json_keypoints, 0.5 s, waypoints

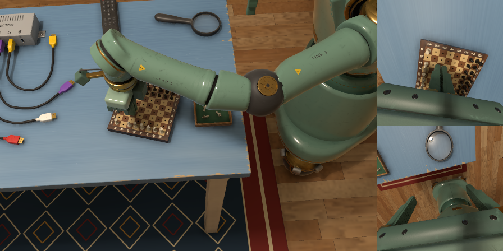R 409 54 914, 0 0 -100, 0 -100 0, 110. L 709 315 820, 0 0 -100, -29 -96 0, 3. Camera 583 780 1600, -1 -47 -88, -100 6 -2
{"right": {"points": [409.0, 54.1, 1034.1, 408.9, 118.9, 913.9, 408.7, -11.1, 914.2]}, "left": {"points": [709.0, 315.2, 940.5, 705.9, 304.0, 820.5, 712.4, 325.8, 820.4]}}

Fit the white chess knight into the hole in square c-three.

{"right": {"points": [409.0, 54.2, 1034.1, 408.9, 119.0, 913.9, 408.7, -11.0, 914.2]}, "left": {"points": [709.5, 315.9, 932.6, 706.7, 305.9, 812.6, 712.3, 325.1, 812.6]}}
